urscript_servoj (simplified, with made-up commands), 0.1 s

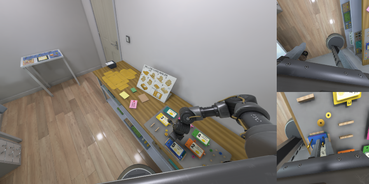R joints 62 46 -112 113 -56 -33 -63, 333 -301 67, 0 0 -100, 55 -84 0, 16. L joints -1 134 11 121 -71 41 134, 349 468 570, 0 0 -100, 0 -100 0, 110. Torso joints 922. Base. Head -7 46. Camera 130 -10 820, 69 -9 -72, -12 -99 0
right: servoj([1.0861, 0.8010, -1.9571, 1.9724, -0.9797, -0.5803, -1.0927])
right: rq_move(218)
left: servoj([-0.0123, 2.3363, 0.2001, 2.1194, -1.2323, 0.7209, 2.3338])
left: rq_move(0)
set_torso([0.922])
set_base([0.000, 0.000, 0.0000])
set_head([-0.1238, 0.8015])

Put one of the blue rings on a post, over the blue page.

right: servoj([1.0755, 0.7995, -1.9574, 1.9571, -0.9651, -0.5815, -1.1100])
right: rq_move(230)
set_base([0.000, 0.000, -0.0002])
